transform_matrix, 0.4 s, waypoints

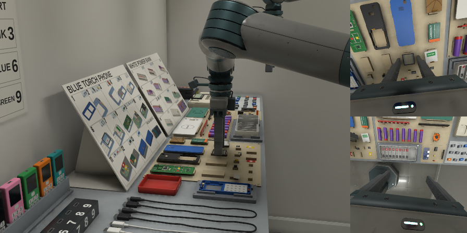R 451 -435 233, 0 0 -100, 0 -100 0, 128. L 568 -75 24, 0 0 -100, 10 -99 0, 56. Base. Camera 358 997 412, 30 -92 -26, -95 -31 -1
right matrix: 1.000 0.000 -0.002 0.451 0.000 -1.000 0.002 -0.435 -0.002 -0.002 -1.000 0.233; gripper: 0.128
left matrix: 0.995 0.101 -0.001 0.568 0.101 -0.995 0.000 -0.075 -0.001 0.000 -1.000 0.024; gripper: 0.056
base: 0.000 0.000 0.000

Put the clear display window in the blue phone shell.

right matrix: 1.000 0.000 -0.002 0.451 0.000 -1.000 0.001 -0.434 -0.002 -0.001 -1.000 0.234
left matrix: 0.995 0.095 0.000 0.568 0.095 -0.995 0.000 -0.076 0.000 0.000 -1.000 0.018; gripper: 0.048
